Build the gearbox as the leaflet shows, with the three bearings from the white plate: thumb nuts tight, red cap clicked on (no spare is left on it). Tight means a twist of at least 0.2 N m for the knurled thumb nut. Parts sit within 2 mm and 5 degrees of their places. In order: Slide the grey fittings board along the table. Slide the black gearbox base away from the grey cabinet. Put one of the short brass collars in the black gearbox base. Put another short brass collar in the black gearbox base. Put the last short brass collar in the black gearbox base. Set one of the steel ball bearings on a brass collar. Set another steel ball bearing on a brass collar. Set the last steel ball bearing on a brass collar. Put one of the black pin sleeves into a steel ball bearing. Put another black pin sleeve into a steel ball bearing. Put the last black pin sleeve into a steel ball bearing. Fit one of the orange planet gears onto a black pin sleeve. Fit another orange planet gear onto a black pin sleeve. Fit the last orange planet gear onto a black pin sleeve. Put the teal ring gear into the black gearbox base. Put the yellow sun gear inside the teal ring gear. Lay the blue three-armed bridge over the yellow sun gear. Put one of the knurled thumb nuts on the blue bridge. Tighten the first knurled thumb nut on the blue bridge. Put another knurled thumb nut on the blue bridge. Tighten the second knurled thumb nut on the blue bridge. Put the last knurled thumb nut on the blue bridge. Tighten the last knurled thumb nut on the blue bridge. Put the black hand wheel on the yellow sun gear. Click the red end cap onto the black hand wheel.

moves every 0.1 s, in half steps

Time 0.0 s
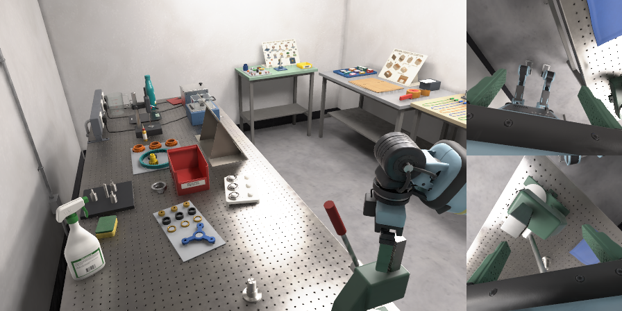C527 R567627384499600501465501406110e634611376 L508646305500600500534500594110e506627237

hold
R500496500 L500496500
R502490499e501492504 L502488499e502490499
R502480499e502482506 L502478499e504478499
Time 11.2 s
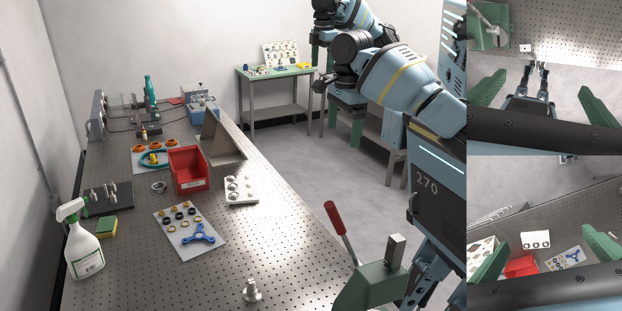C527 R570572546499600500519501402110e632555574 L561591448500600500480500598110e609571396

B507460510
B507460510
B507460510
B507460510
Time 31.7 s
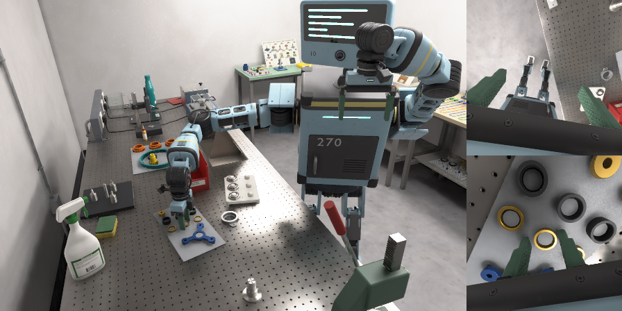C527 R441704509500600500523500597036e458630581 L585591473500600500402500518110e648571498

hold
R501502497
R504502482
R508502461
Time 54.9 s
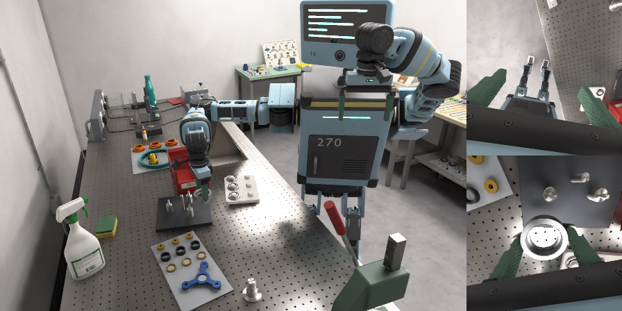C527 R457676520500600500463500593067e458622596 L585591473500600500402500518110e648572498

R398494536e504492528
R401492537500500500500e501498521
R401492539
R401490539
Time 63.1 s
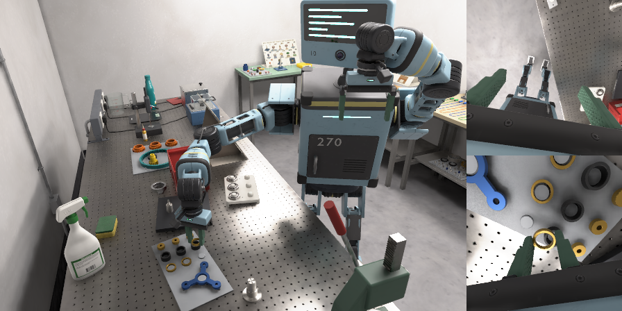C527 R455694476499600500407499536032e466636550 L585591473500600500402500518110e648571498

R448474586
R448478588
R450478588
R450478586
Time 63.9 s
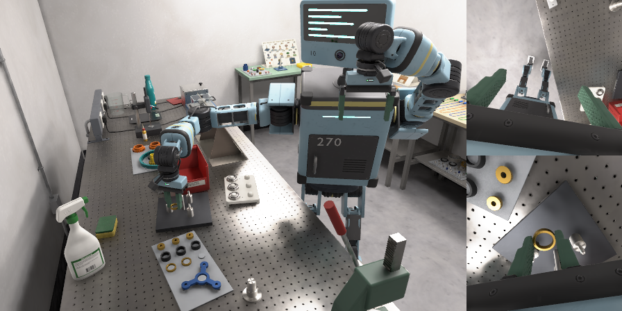C527 R432684514500600500406500535032e458626584 L585591473500600500402500518110e648571498

R450494586
R458504572
R469508551
R483506529
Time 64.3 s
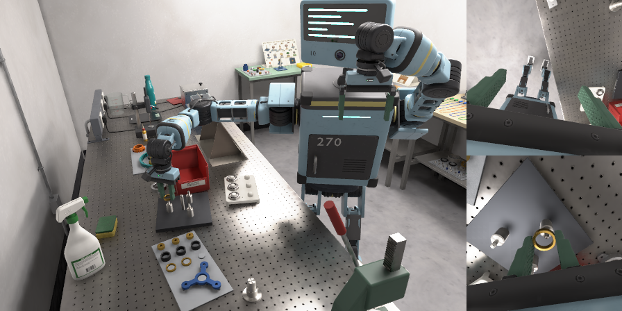C527 R424685528500600500406500535032e458622595 L585591473500600500402500518110e648571498

hold
hold
R502518499
R502534499499500503500
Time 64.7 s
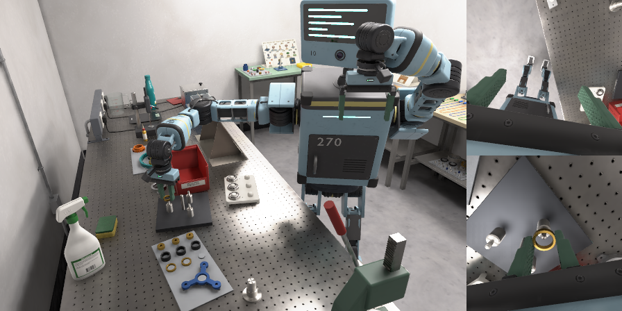C527 R424687528499600500406499535032e458622596 L585591473500600500402500518110e648571498

R500536500
R500528500
R500526500
R500528500
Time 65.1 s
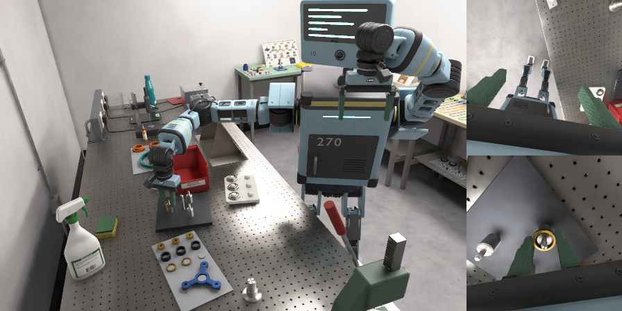C527 R424693528499600500406499535033e458623596 L585591473500600500402500518110e648571498

R499528498
R499530498
R499528496
R499526496
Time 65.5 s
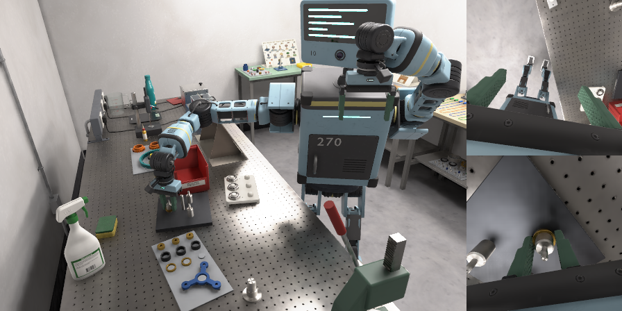C527 R424699528499600500406499535032e458624595 L585591473500600500402500518110e648571498

R499516496
R497508497
hold
hold
R497502499500500500500
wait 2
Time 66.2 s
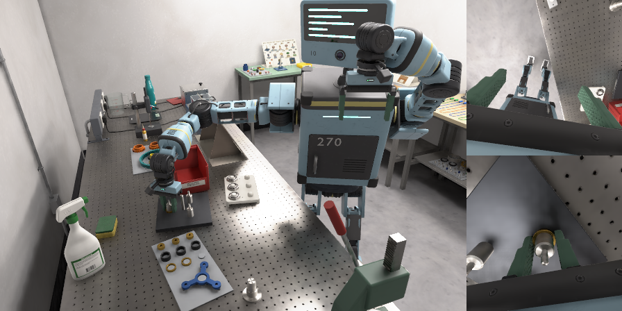C527 R424700528499600500406499535032e458624594 L585591473500600500402500518110e648571498

hold
R500500500
hold
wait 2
R500500500500500500510
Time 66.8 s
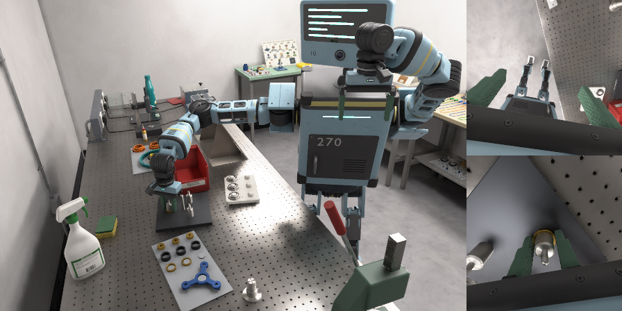C527 R424700528499600500406499535032e458624594 L585591473500600500402500518110e648571498

R500500500500500500509
hold
hold
hold
R499486498
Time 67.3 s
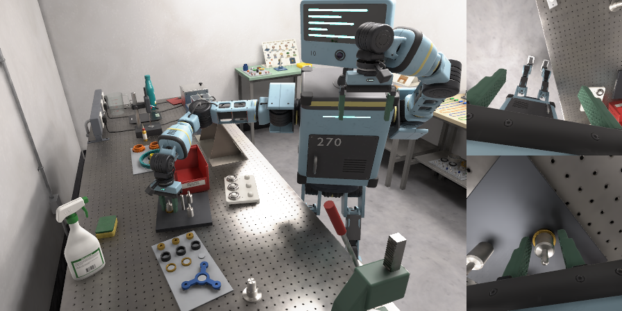C527 R424700528499600500406499535041e458624594 L585591473500600500402500518110e648571498

R499464496
R500440489
R507422478500500500521
R517436454
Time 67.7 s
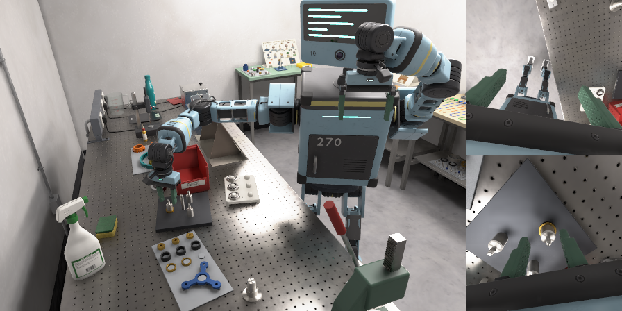C527 R425686525498600499406499535053e458623595 L585591473500600500402500518110e648571498

R527468427
R532496410
R534510405
R535518407
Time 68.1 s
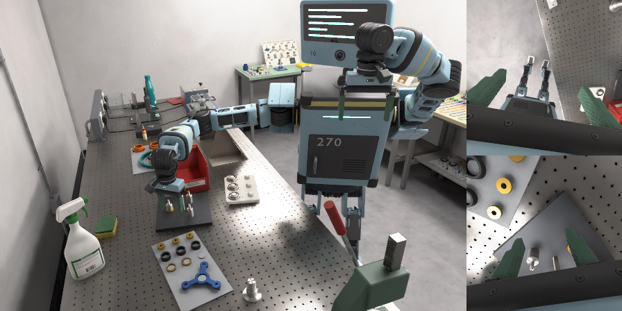C527 R432686506499600500406499535062e458628581 L585591472500600500402500518110e648571498

R535518407
R535516407500500500500
R535514407
R534514405e529512409
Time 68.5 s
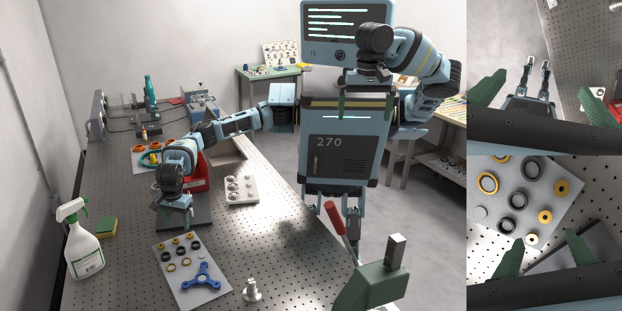C527 R440689485500600500407500535062e462634561 L585591473500600500402500518110e648571498

R535516407
R534514410
R534514410
R528512422
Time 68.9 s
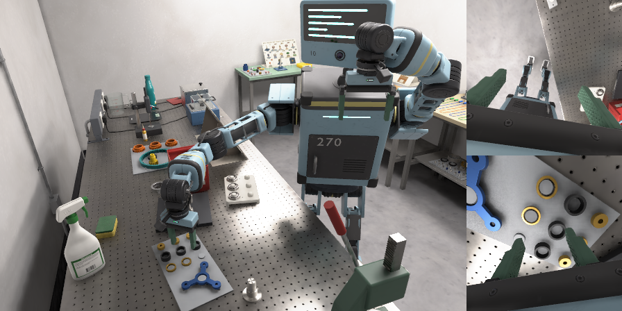C527 R447693465500600500407500535062e472636540 L585591473500600500402500518110e648571498

R520508444
R510504469
hold
hold
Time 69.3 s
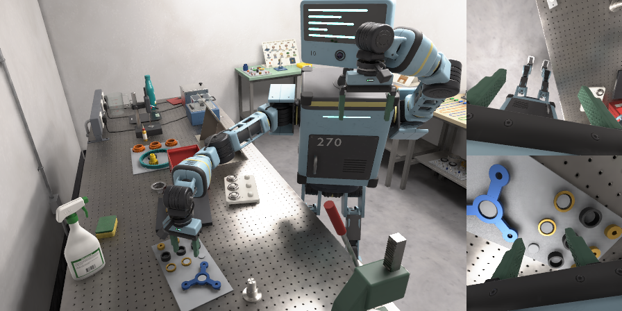C527 R449693460500600500407500536062e479636531 L585591473500600500402500518110e648571498

hold
R500504500500500500488
R498518501
R494534502
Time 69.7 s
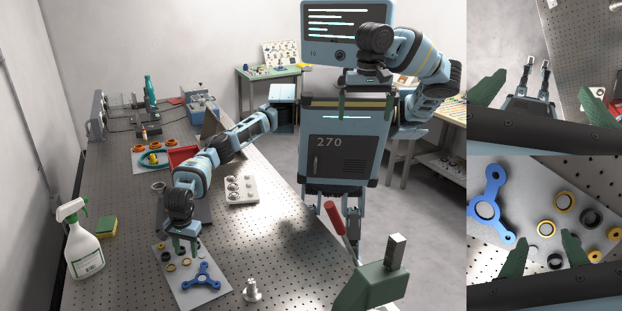C527 R449696460500600500407500535050e479636531 L585591473500600500402500518110e648571498

R494540502
R496536501
R498530501
R500522500
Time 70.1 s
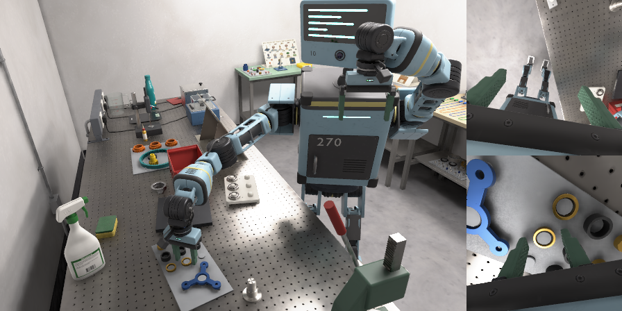C527 R448704460500600500407500536050e481639529 L585591473500600500402500518110e648571498

R500512500
hold
R500502500
R500502500500500500473
hold
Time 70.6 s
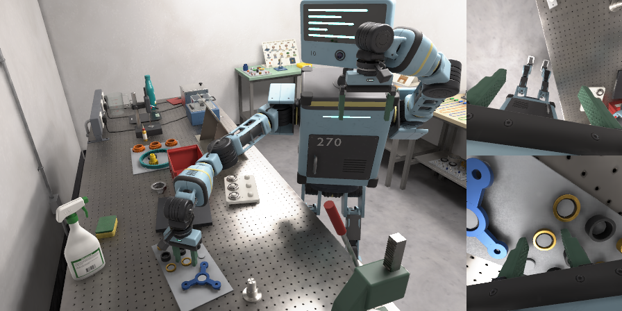C527 R448705460500600500407500536046e481640529 L585591473500600500402500518110e648571498

hold
hold
R498496501
R499476504
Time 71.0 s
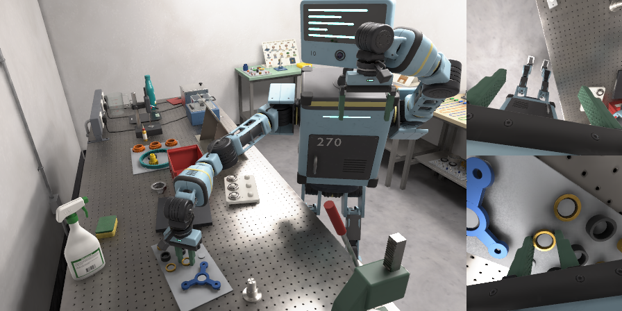C527 R448705460500600500407500536032e481640529 L585591473500600500402500518110e648571498

R500454511
R498454537
R497464563
R496470580
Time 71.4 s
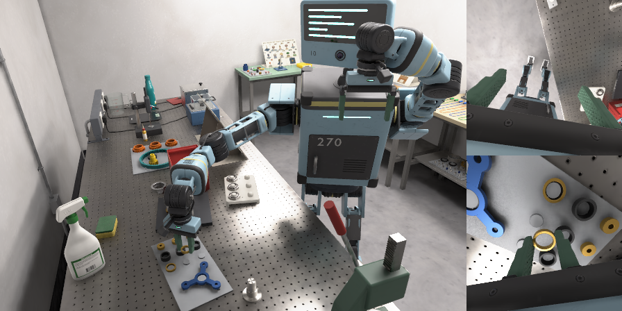C527 R448695468499600500407499535032e471638541 L585591472500600500402500518110e648571498

R496472591
R497474599
R497474599501500497500
R497474599
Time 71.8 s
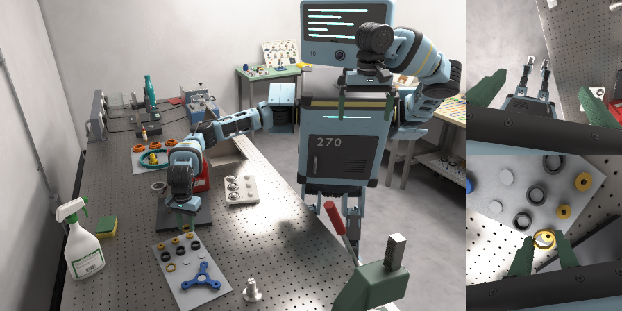C527 R447689488499600500406499535032e461634564 L585591473500600500402500518110e648571498

R495472599
R495476599
R495486599
R497498586
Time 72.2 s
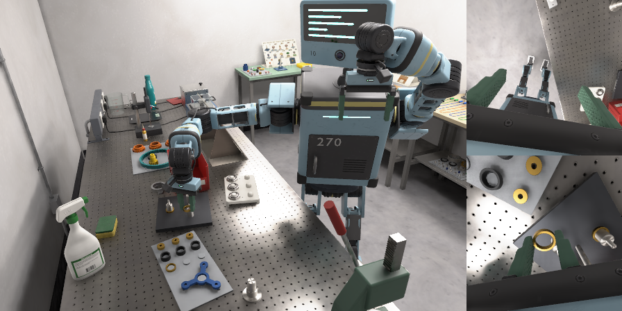C527 R446684510499600500406499535032e458627586 L585591473500600500402500518110e648571498

R497504565
R499504539
R499502515
hold
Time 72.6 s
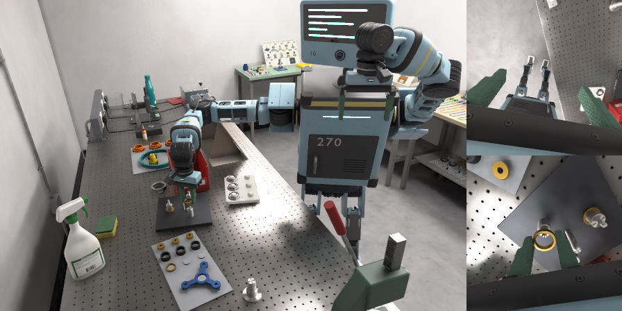C527 R446685519499600500406499535032e458622595 L585591473500600500402500518110e648571498

hold
hold
R500516500
R500532500498500501500
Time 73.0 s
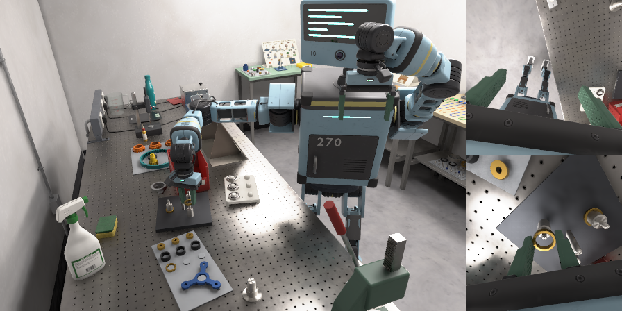C527 R446687519499600500406499535032e458623595 L585591473500600500402500518110e648571498

R500534500
R500528500
R500526500
R500528500
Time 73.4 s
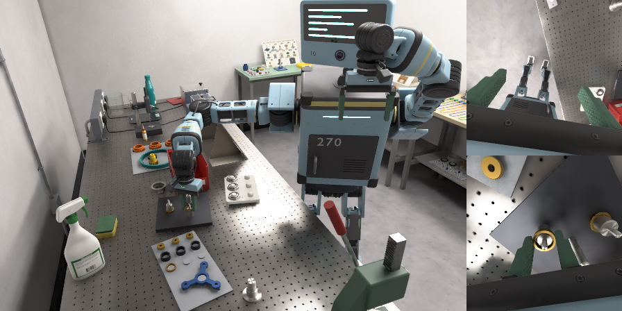C527 R446693519499600499406499535033e458624594 L585591473500600500402500518110e648571498

R500528500
R499532498
R499528498
R499526498
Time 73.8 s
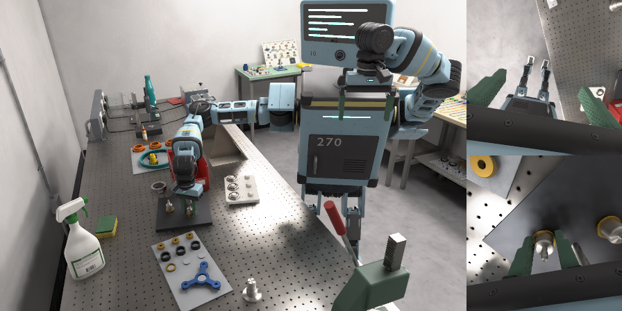C527 R446699519499600499406500535032e458625593 L585591473500600500402500518110e648571498

R499516496
hold
hold
R499500498
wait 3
R500500500
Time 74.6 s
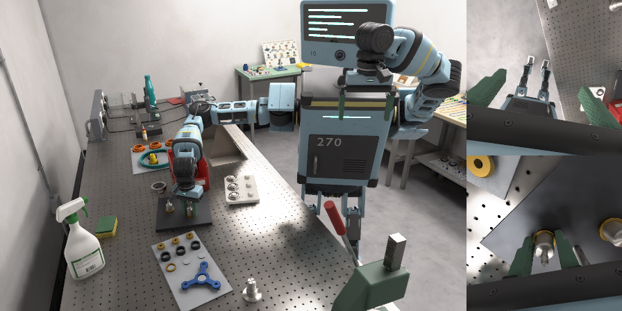C527 R446700519499600499406499535032e458625593 L585591473500600500402500518110e648571498

hold
hold
hold
R500500500500500500510
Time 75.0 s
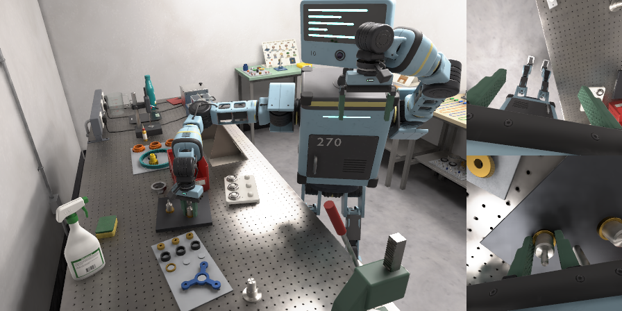C527 R446700519499600499406499535034e458625593 L585591473500600500402500518110e648571498

R500500500500500500509
hold
R499486498
R499464496
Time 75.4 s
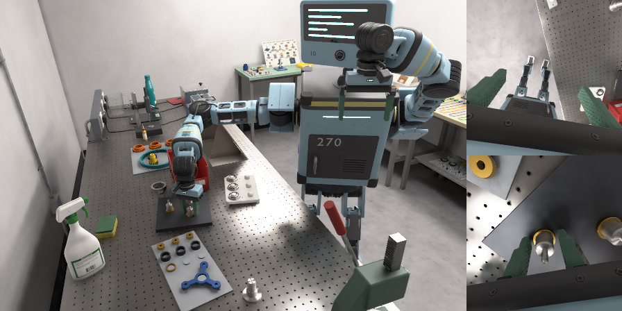C527 R445698519499600499406499535041e458625593 L585591473500600500402500518110e648571498

R496450478498500501500
R493448451494500502521
R489466426491500503500
R484488408487500507500
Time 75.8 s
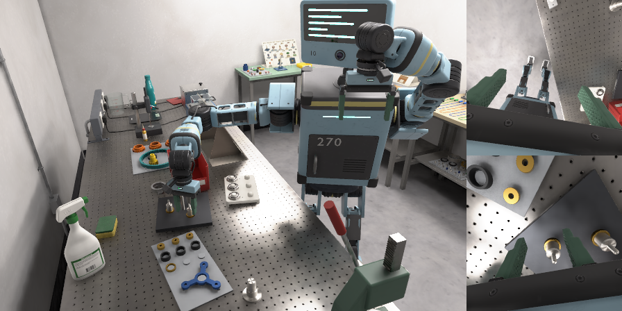C527 R444689507497600494406500535062e458627588 L585591473500600500402500518110e648571498

R486504399487500507500
R486510399487500505500
R486512399485500505500
R486510399484500508500
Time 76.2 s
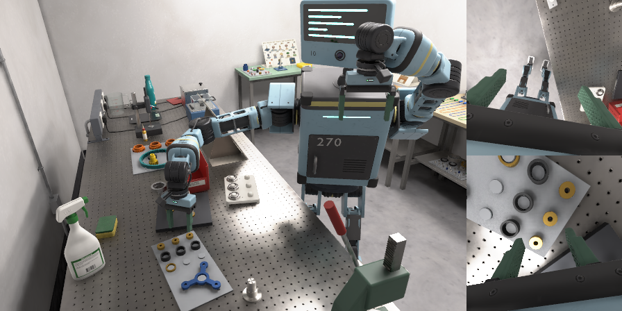C527 R440691485494598484406500535062e459634571 L585591473500600500402500518110e648571498

R486510399486500507500
R484508400486500507500
R484508402486500507500e531510419
R484508402486500507500e536504417
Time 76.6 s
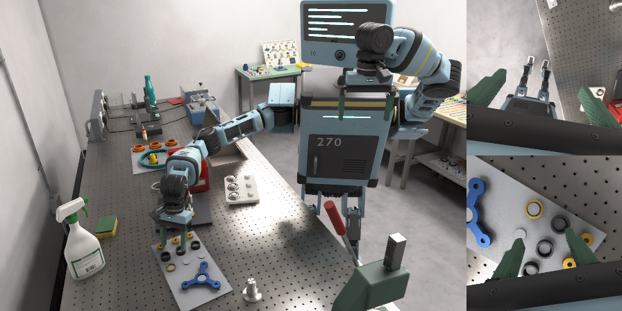C527 R437693463490596474406500535062e465639553 L585591473500600500402500518110e648571498

R488506417487500507500
R491506439491500503500
R492500465492500503500
hold
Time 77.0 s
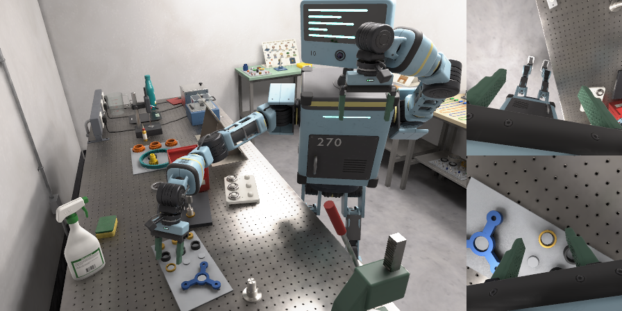C527 R436694452488594468406500535062e472639541 L585591472500600500402500518110e648571498

R497500499
hold
R500502500500500500488
R500514500
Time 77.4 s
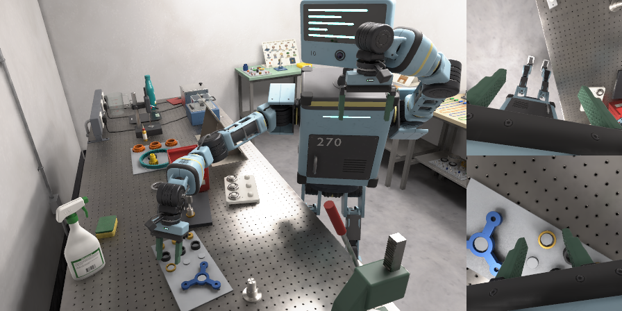C527 R435694452488594468406500535050e472639541 L585591473500600500402500518110e648571498

R499532503
R499542504
R499540503
R500526500
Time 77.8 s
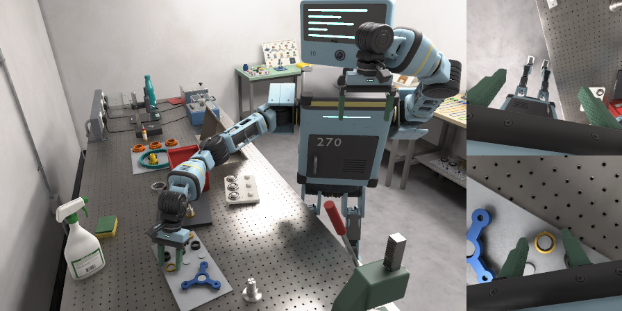C527 R435703453488594468407500536050e473642540 L585591473500600500402500518110e648571498

R500514500501500502473
hold
R500502500500500500500
hold
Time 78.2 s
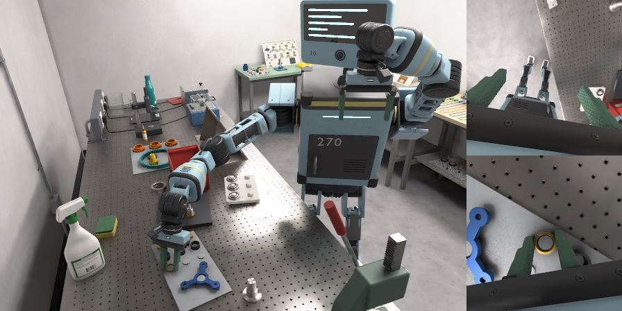C527 R435703453488594468407500536032e474643540 L585591473500600500402500518110e648571498

hold
R501488504
R500464506
R501450527500510500500
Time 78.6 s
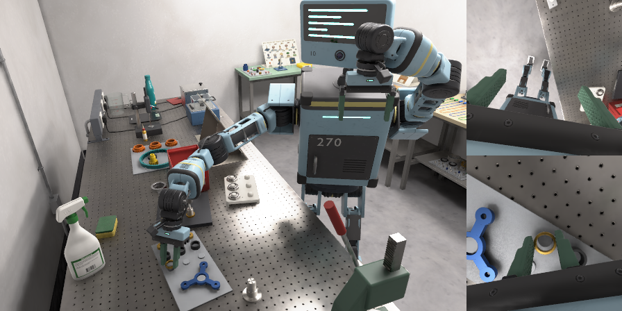C527 R435698454487594468407500536032e472642542 L585591472500600500402500518110e648571498

R504454558500528500500
R503464582500538500500
R503468592499542498500
R505472598501544497500
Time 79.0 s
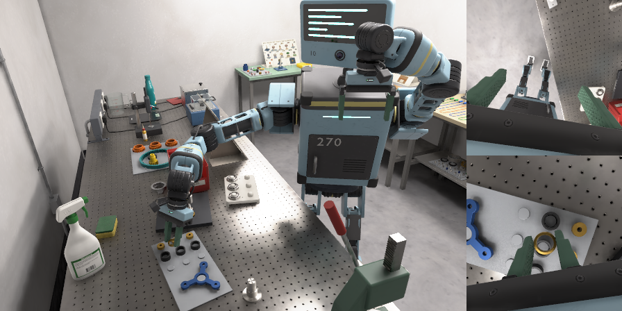C527 R436690472479594472421500561032e463637560 L585591473500600500402500518110e648571498

R506474600502546499500
R506474600500546500500
R506472600500546500500
R506472600501546497500
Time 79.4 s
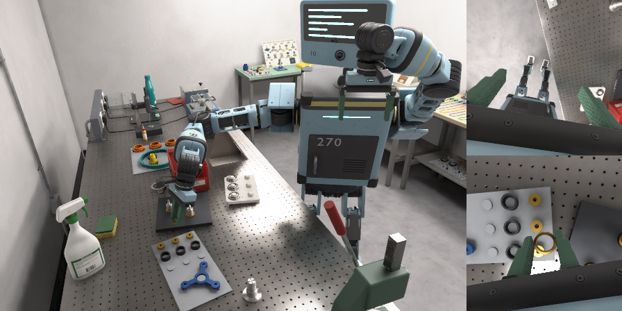C527 R438684493470594481446500584032e458631578 L585591473500600500402500518110e648571498

R506472600501546497500
R506472602502546499500
R506472602502546499500
R506476602500546500500
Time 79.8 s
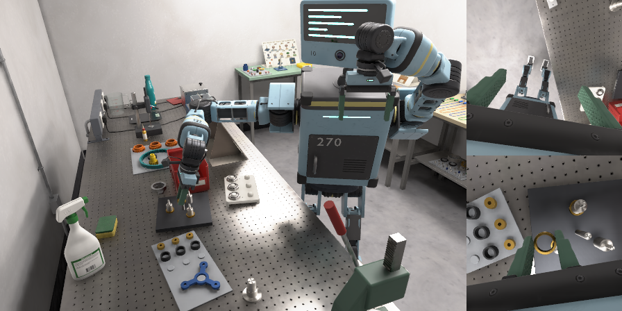C527 R439678515466594492478500597032e458622594 L585591473500600500402500518110e648571498

R506486602500546500500
R508504601500546500500e517464566
R508526595502546499500e517470553
R507536580502540499500e515478541
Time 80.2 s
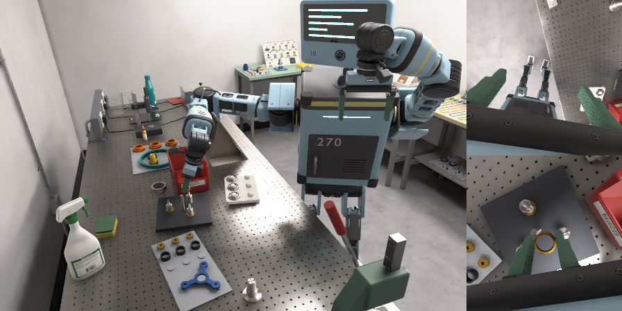C527 R441681537466594504512500599032e461614609 L585591473500600500402500518110e648571498

R504532560502530499500
R502520535500518500500
R501510515
hold
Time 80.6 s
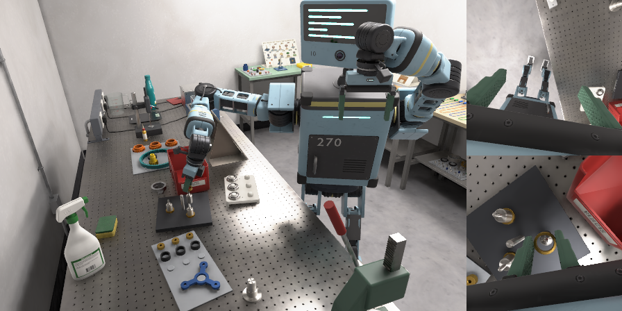C527 R441684543466594508523500597032e463611613 L585591473500600500402500518110e648571498

R500500500
hold
R500508500
R497522499501500497500
R497530499
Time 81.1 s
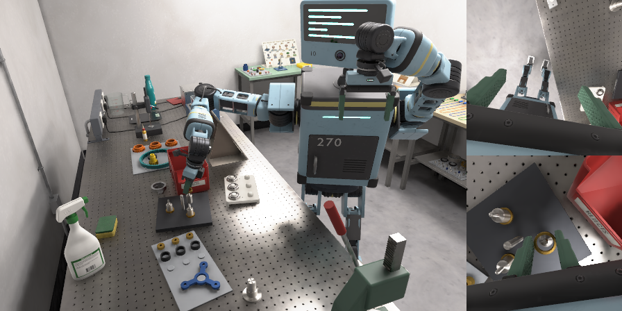C527 R441687543467594508523499597032e463612612 L585591473500600500402500518110e648571498

R499530498
R500528500
R500528500
R500526500
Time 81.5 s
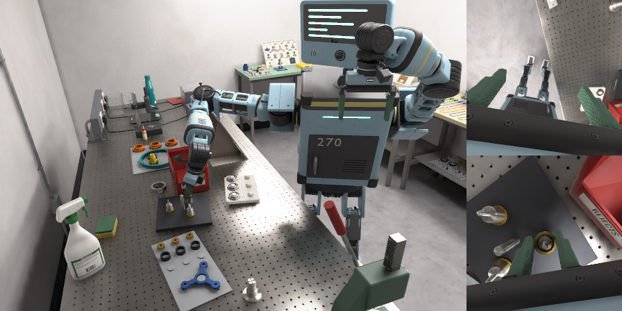C527 R441694543467594508523499597032e462613610 L585591473500600500402500518110e648571498

R499526498
R499526498
R499526498
R499520498
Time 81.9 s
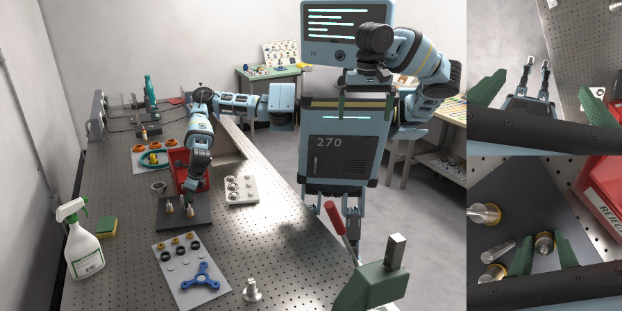C527 R441699543468594508523499597032e461615608 L585591473500600500402500518110e648571498

hold
hold
R499500498500500500510
R499500498500500500509
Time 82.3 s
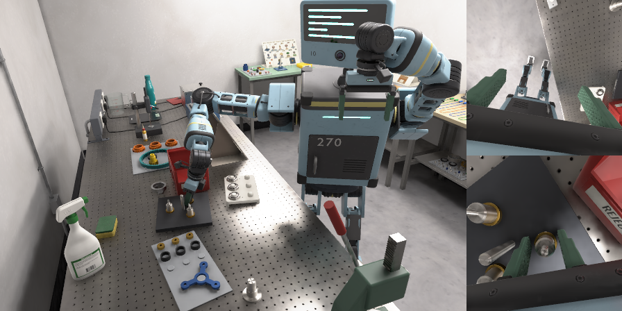C527 R441700543467594508523499597042e461615607 L585591473500600500402500518110e648571498

R500502500
hold
R501498502 L502502499500500500469
R500476500 L508520497e520498497
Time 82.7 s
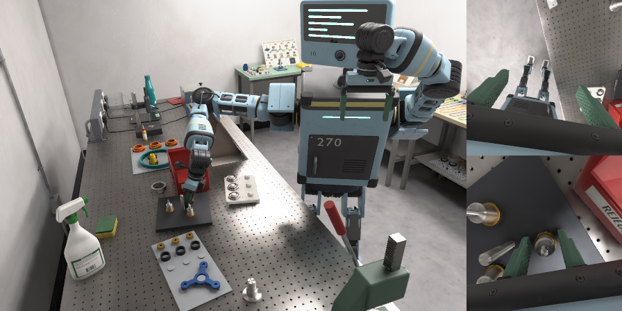C527 R441699543467594508523499597041e461615607 L585591472500600500402500518096e648572498

R501450497 L517542494500502500500e541494496
R516426490497496499500 L528566490500504500500e558500490
R532414482497490499500 L535582485e563516475
R552420473499484496500 L537590485501504502500e561532470
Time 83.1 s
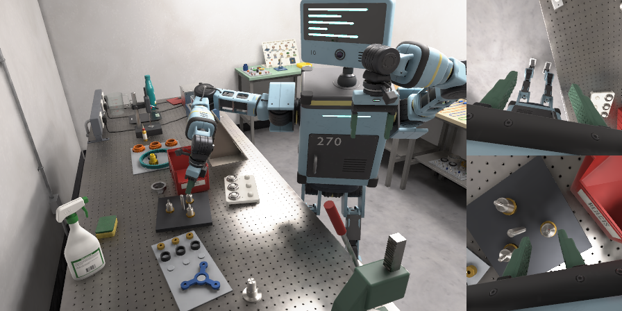C527 R446683540468594505518501598041e462612611 L591607470500600500402500520079e659572495

R568434463498480494500 L536596483500504500500e557542469
R574436457496478495500 L534590484500504500500e553540475
R576438458496478495500 L535588485500504500500e550538480
R577440460496478495500 L537592485500504500500e548542481
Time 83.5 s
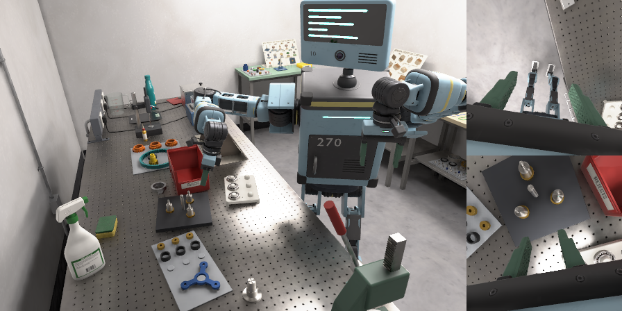C527 R462669532471596497501503600041e461614609 L599628467500600500403500523079e671581489

R576436458496478495500 L537588485500504500500e541540483
R576438458497476492500 L537592485500504500500
R576440458497476492500 L535592485500504500500
R576438458498478494500 L535590485
